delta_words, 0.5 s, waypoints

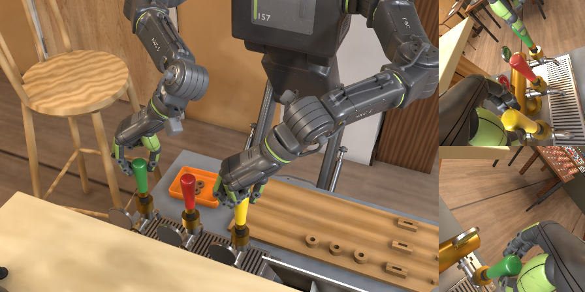R -174 735 801, 0 100 0, -100 0 0, 24, tips 14 27 124, 24 66 126, 6 66 125, -10 42 56, -22 41 51. L 27 735 710, -1 100 1, 100 1 1, 24, tips 16 -27 124, 24 -66 125, 5 -66 126, -10 -42 56, -22 -42 51. Base. Camera 985, -1 65 76, 100 2 0

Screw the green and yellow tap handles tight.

R left 1 away 1 tipaway 0 open 11t501495500i500506500m500506500r500500505l500498505 L down 1 away 1 tipaway 0 open 11t499505500i499494500m500494500r499501508l500503506 B500501500
